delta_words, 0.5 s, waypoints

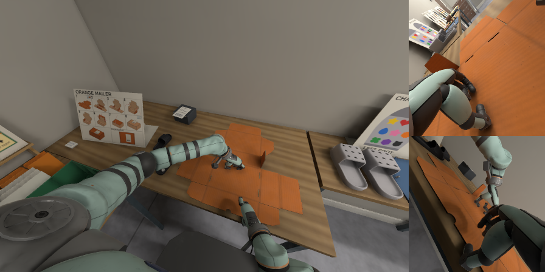R 130 594 168, -4 93 37, -8 -37 92, 23, tips 15 13 92, 14 62 91, 5 37 62. L 130 608 359, -1 100 1, -100 -1 7, 15, tips 13 -20 88, 14 -59 88, 5 -36 61. Base. Camera 1426, -2 71 70, 100 2 0

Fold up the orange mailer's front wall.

R right 5 up 34 away 15 tipaway 7 tipleft 1 close 14t497507497i500499500m500500500 L left 3 down 12 near 1 tipleft 1 open 4t500504503i499498503m500500499 B500500500
